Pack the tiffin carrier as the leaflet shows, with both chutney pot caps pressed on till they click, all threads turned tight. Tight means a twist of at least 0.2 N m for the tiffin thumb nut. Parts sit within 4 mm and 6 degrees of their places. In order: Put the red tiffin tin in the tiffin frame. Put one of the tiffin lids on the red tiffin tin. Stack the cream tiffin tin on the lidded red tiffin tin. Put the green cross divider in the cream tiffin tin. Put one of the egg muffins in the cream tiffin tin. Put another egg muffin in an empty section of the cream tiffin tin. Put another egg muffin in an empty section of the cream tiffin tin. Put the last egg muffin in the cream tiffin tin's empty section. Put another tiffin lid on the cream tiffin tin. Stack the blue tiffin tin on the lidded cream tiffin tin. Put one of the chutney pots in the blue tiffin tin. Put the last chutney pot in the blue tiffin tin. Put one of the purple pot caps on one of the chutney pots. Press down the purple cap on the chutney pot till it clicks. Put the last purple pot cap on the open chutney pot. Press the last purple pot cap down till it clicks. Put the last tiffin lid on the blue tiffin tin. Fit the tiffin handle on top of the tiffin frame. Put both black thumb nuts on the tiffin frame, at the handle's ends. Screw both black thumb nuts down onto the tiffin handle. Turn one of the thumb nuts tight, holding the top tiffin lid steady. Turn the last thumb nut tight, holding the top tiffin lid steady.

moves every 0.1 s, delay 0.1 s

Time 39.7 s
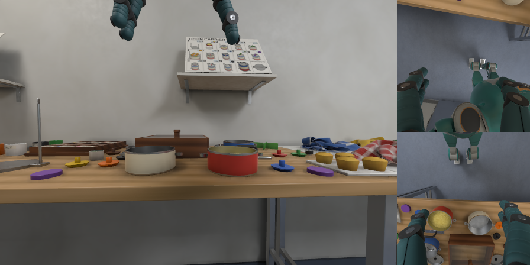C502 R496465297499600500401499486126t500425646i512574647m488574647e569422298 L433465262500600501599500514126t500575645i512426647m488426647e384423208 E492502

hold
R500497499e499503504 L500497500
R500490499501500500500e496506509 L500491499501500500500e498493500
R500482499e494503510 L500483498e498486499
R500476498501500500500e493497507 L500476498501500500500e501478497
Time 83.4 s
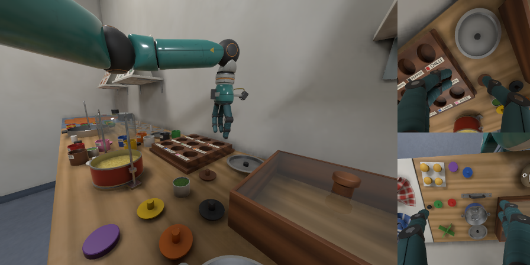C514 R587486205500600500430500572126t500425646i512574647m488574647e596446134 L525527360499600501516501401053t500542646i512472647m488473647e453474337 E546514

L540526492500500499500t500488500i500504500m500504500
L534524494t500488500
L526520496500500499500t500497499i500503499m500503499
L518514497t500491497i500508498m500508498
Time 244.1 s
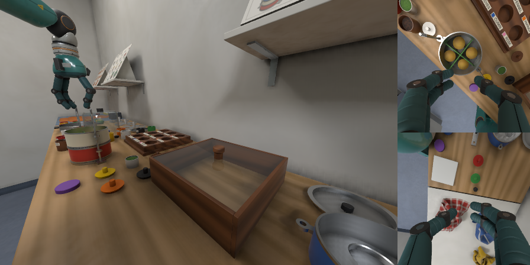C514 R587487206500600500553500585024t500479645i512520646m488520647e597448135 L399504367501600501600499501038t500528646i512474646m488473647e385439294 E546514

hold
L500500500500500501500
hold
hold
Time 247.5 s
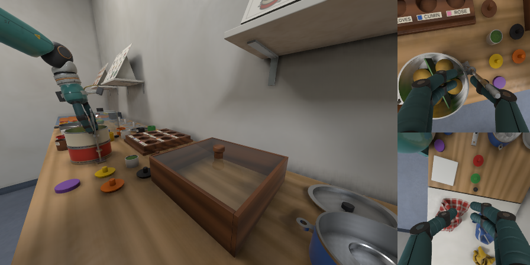C514 R587486206500600500553500585024t500479645i512520646m488520647e597448135 L407526365522598505551493414023t500521646i512480646m488480646e381445293 E546514

L500506499
L500505500
L500504500
L499503500
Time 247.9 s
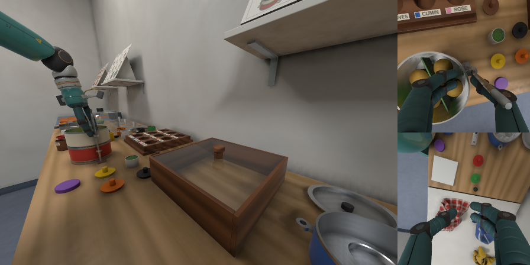C514 R587486206500600500553500585024t500479645i512520646m488520647e597448135 L407529365521598505551493414023t500521646i512480646m488481646e381445294 E546514

L497502499
L497502499500500500500t500501500m500498502
L497501499m500497502
L498501499
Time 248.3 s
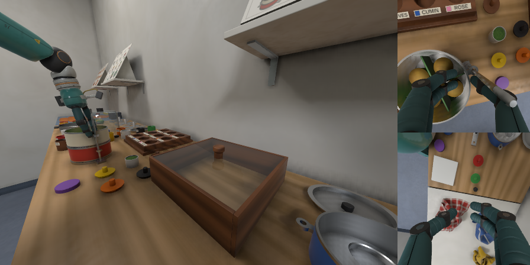C514 R587486206500600500553500585024t500479645i512520646m488520647e597448135 L406529365521598505551494414023t500521646i512480646m488482646e381445294 E546514

Lm500496502
L499499500
L499496500m500496501
L500492500
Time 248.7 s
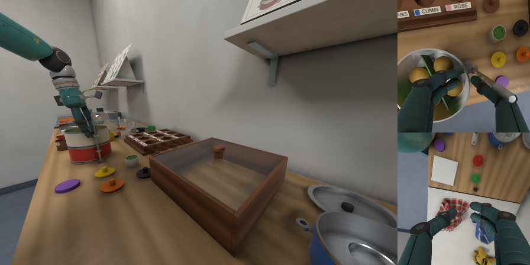C514 R587486206500600500553500585024t500479645i512520646m488520647e597448135 L406529365521598505551494414024t500521646i512480646m488480647e381445293 E546514

L500487500m500500499
L500479500499500503500
L501472500499500505500m500502499
L501465500498500508500m500501500
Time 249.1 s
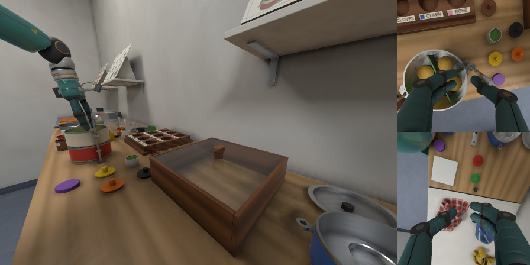C514 R587486206500600500553500585024t500479645i512520646m488520647e597448135 L406521365519598505551495414025t500521646i512480646m488479647e381444292 E546514

L501460500497500510500
L501463501497500510500
L501470501497500508500e503500507
L501479500498500506500
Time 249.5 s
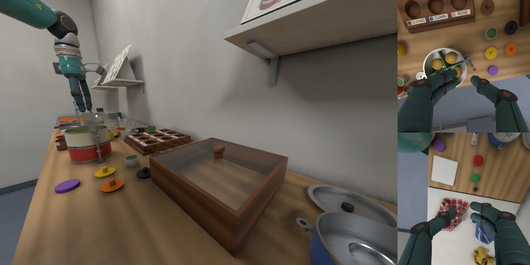C514 R587486206500600500553500585024t500479645i512520646m488520647e597448135 L406505365505600501551499414025t500521646i512480646m488480647e382441292 E546514

L500487500499500504500
L500495500
hold
hold
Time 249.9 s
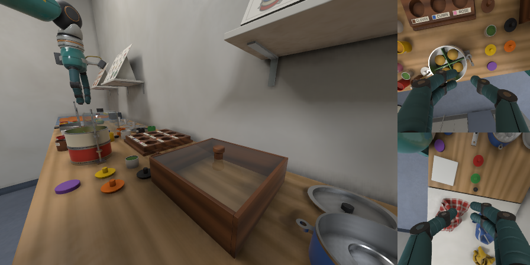C514 R587487206500600500553500585024t500479645i512520646m488520647e597448135 L406501365500600500551500414024t500521646i512480646m488480647e383442294 E546514

hold
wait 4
Le503494499
Le506489499
Le506488498
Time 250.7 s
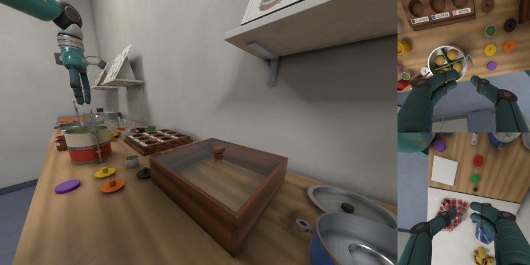C514 R587486206500600500553500585024t500479645i512520646m488520647e597448135 L406501365500600500551500414024t500521646i512480646m488480647e384441294 E546514

Le506489498
Le507489499
Le507490499
hold
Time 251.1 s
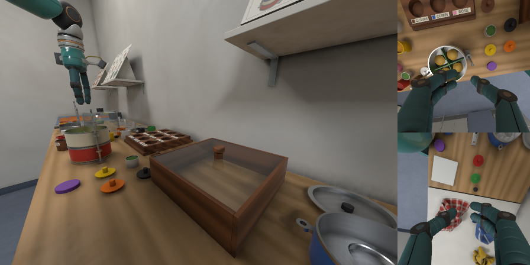C514 R587486206500600500553500585024t500479645i512520646m488520647e597448135 L406501365500600500551500414024t500521646i512480646m488480647e386436293 E546514

hold
L501500500i500499500m500499500
L506500498500499499500t500502500i500498500m500498500
L513499494499498498500
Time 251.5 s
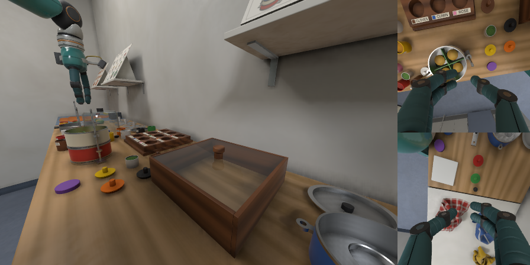C514 R587486206500600500553500585024t500479645i512520646m488520647e597448135 L406501365500600500551500414025t500522646i512480646m488479647e387434293 E546514

L523498490499496498500t500501500m500499500
L532499486498495497500
L540499483497494495500
L545498480497493494500
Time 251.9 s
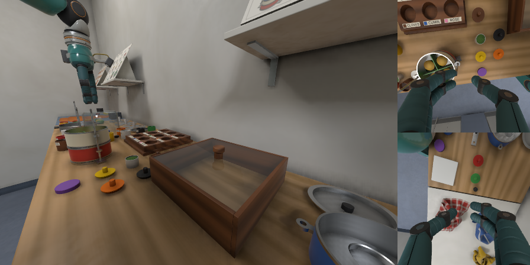C514 R587486206500600500553500585024t500479645i512520646m488520647e597448135 L418500360505600498557495418028t500523646i512478646m488478647e387433292 E546514

L548498479497493494500
L549499479497493494500
L549503479496493494500
L549505479495492493500
